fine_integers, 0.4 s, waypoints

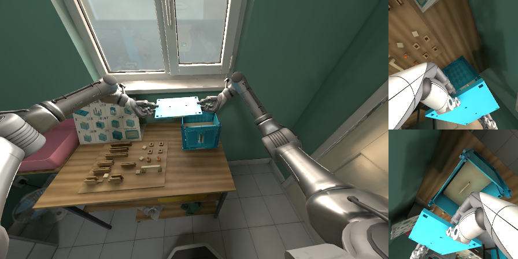R 767 -113 302, 1 100 0, 0 0 -100, 0, tips 17 39 134, 18 59 136, 7 48 68, -12 47 60. L 763 124 302, 2 -100 0, 0 0 100, 0, tips 17 -40 134, 18 -60 136, 7 -49 68, -11 -47 60. Base. Head -7 42. Camera 141 -10 695, 73 -9 -68, -12 -99 0
76665,-11290,30222,-15689,97,-106,0,1671,3933,13404,1768,5923,13596,670,4823,6824,-1152,4683,6016,76342,12354,30196,15722,160,109,0,1677,-3971,13401,1788,-5963,13573,672,-4850,6754,-1078,-4710,5996,0,0,0,-1179,7376

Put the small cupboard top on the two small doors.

76641,-11369,30267,-15694,105,-128,0,1821,6435,12403,2256,3231,12299,667,4817,6804,-1155,4689,6018,76322,12419,30243,15699,189,141,0,2064,-6502,12323,2236,-3437,12370,670,-4846,6736,-1077,-4716,5996,1339,-8355,-412,-1176,7376
